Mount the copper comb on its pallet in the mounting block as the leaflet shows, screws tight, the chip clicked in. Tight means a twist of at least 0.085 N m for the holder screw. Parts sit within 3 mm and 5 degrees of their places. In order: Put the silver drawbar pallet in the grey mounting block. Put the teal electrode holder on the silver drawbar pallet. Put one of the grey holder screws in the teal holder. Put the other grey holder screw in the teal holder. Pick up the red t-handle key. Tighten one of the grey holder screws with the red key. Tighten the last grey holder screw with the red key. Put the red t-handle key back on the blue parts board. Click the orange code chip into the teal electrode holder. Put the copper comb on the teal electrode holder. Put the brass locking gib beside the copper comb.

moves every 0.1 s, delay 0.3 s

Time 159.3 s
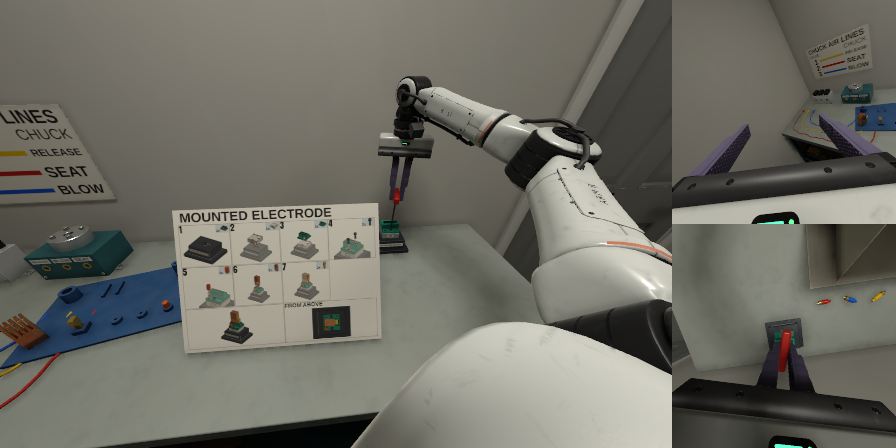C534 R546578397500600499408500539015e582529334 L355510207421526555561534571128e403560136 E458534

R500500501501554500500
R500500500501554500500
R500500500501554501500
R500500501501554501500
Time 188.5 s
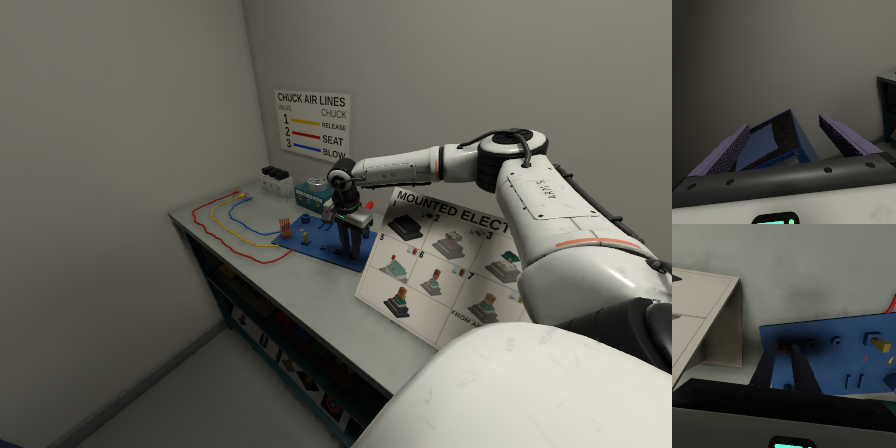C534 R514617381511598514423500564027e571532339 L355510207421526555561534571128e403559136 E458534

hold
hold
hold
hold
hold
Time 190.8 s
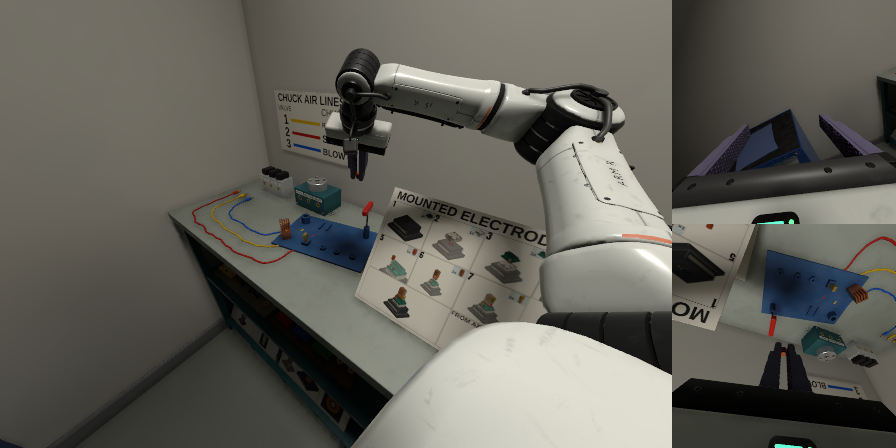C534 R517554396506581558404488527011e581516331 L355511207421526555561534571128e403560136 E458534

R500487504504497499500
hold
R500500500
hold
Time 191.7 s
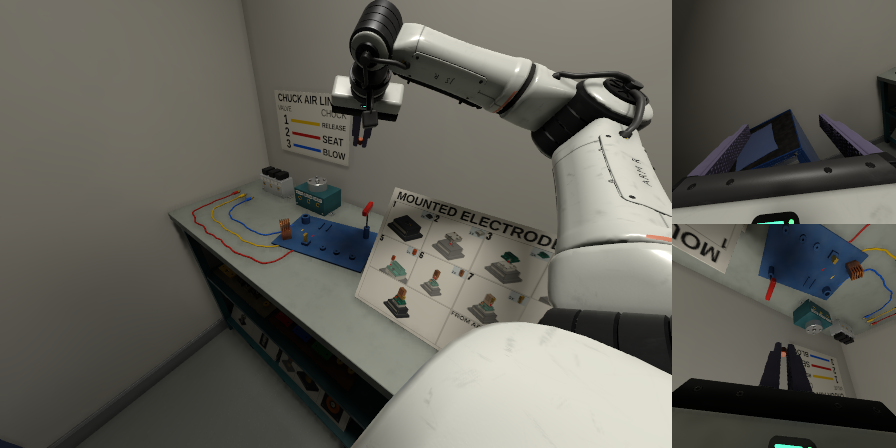C534 R517539400502571570402489514011e584515329 L355511207421526555561534571128e403560136 E458534

L500500501 B500500456
R501500500 L500500501 B500500448
B500500441
R501500500 L501500501 B500500435
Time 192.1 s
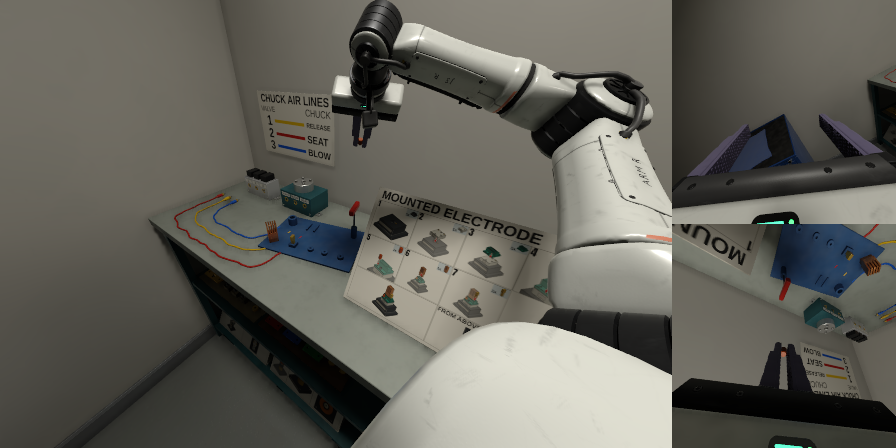C534 R517539400502571570402489514011e586515328 L355511207421526555561534571128e401560138 E458534

R501500500 B500500430
B500500426
R501500500500501500500 B500500423
L500500500 B500500423
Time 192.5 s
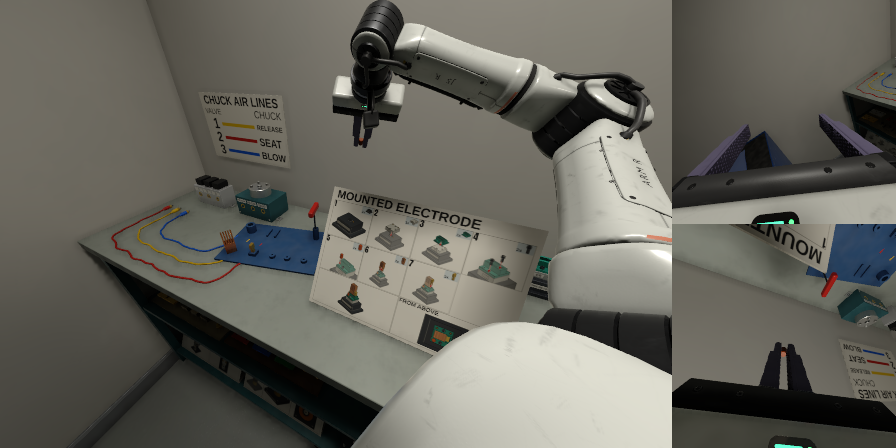C534 R518539400502571570402489514011e587515327 L355511207421527555561534571128e401559139 E458534

B500500423
B500500425
B500500428
B500500433
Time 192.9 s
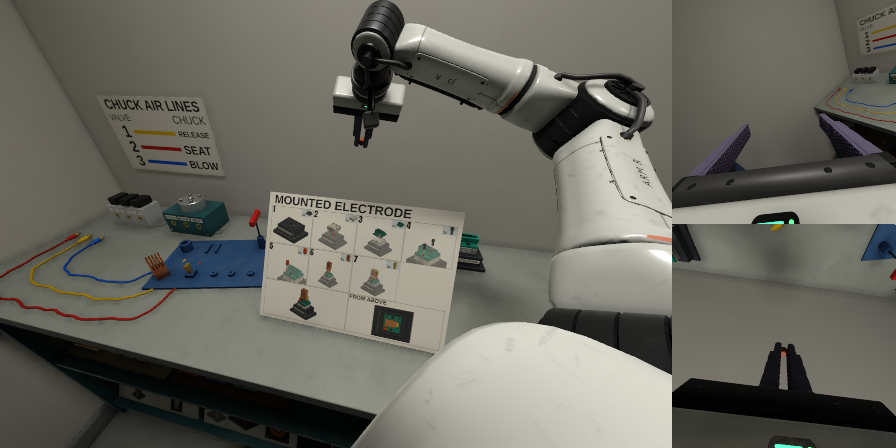C534 R518539400502571570402489514011e587515327 L355511207421527555561534571128e400559139 E458534

B500500438
R499500500 B500500445
B500500453
L500500499 B500500462
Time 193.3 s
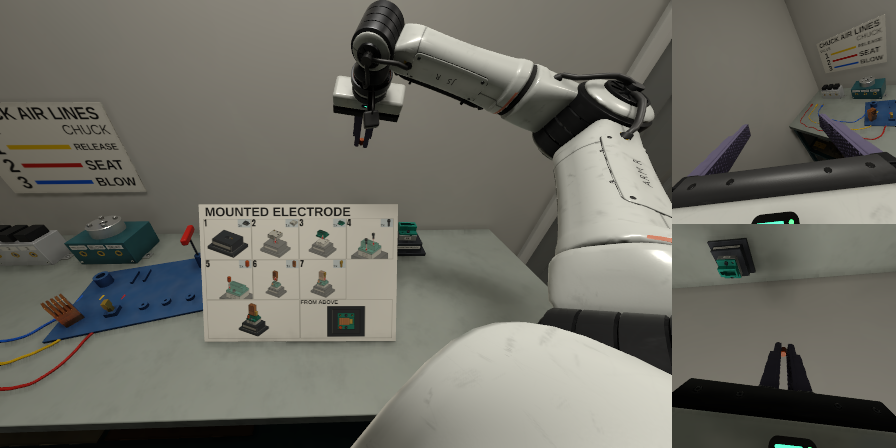C534 R518539400502571570402489514011e587515328 L355511207421527555561534571128e401559138 E458534

R499499500 B500500471
L500500499 B500500481
R499500500 L500500499 B500500491
R498500500 L500500498
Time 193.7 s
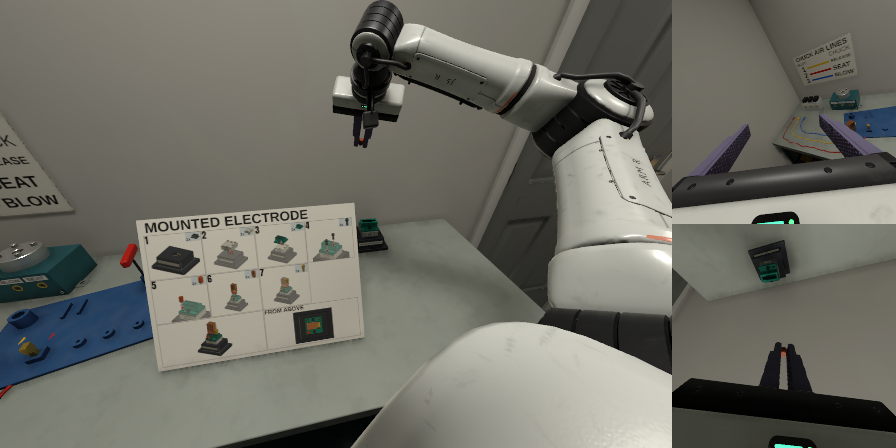C534 R518540400502571570402489514011e585515329 L355511207421527555561534571128e402560137 E458534

hold
hold
hold
R500511500496498499500
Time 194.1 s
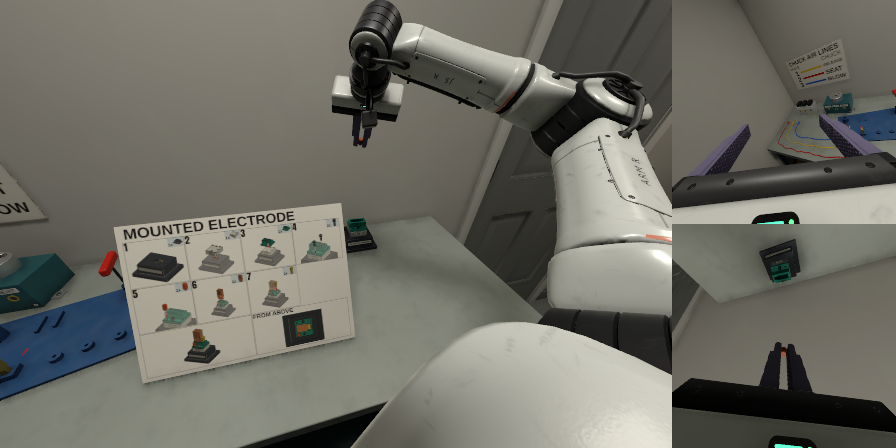C534 R517539400502571570402489515011e583515330 L355511207421526555561534571128e403560136 E458534

R499522499492495498500
R499533499489493498500
R498540498487492498500
R498544497485491497500
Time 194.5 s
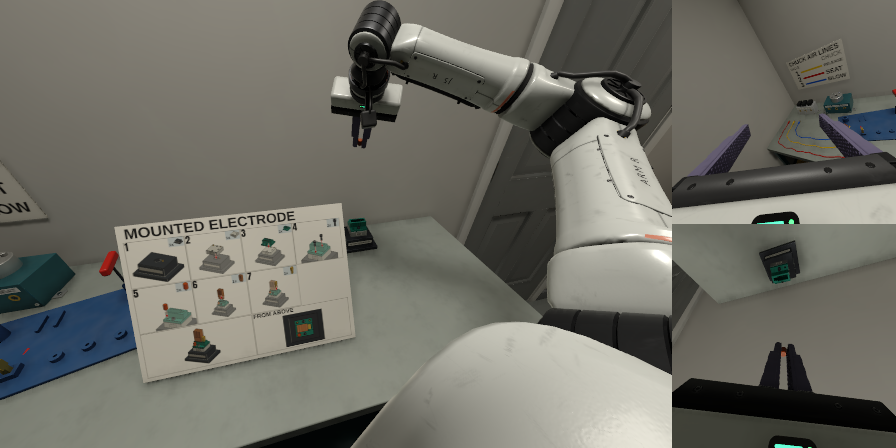C534 R517543400502574567401491513011e583516330 L355511207421526555561534571128e403560136 E458534

R499545497484491497500
R499545497484491497500
R499544497485490497500e492505505
R499544497485490497500
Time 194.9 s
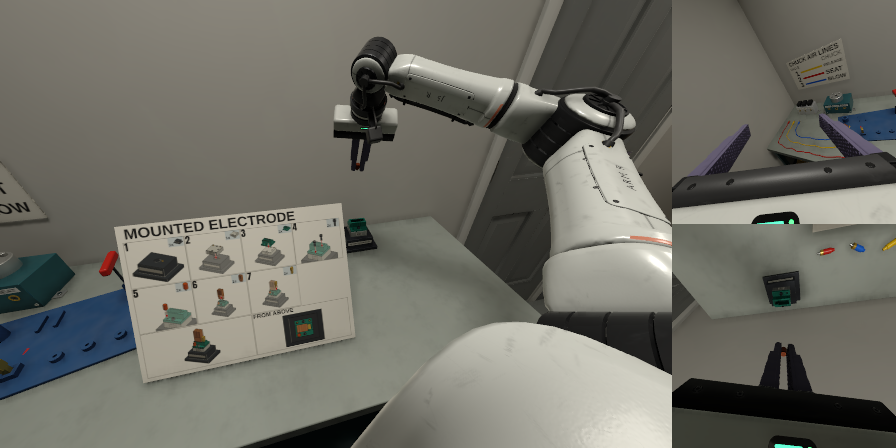C534 R516561399498587550400497501011e582521332 L355511207421526555561534571128e403560136 E458534

R499544496485491497500
R499546497488493498500
R500546499492495499500
R500537499
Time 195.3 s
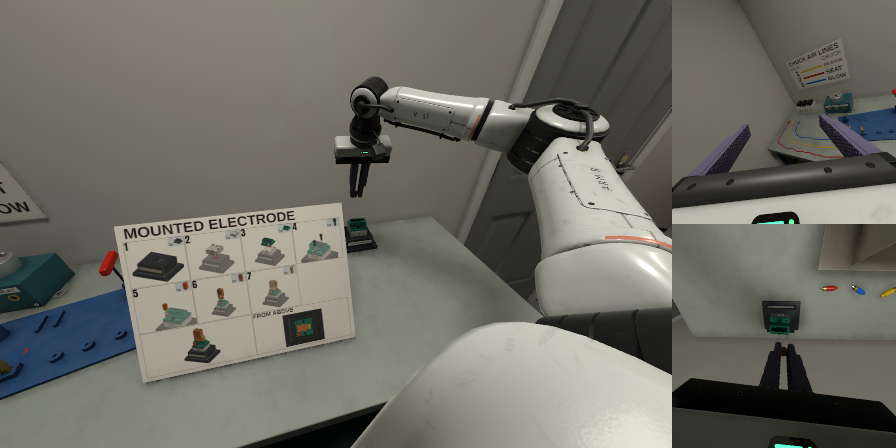C534 R516581397497596527401500487011e577524335 L355510207421526555561534571128e403560136 E458534

R500525499
R501513500
hold
R500500500
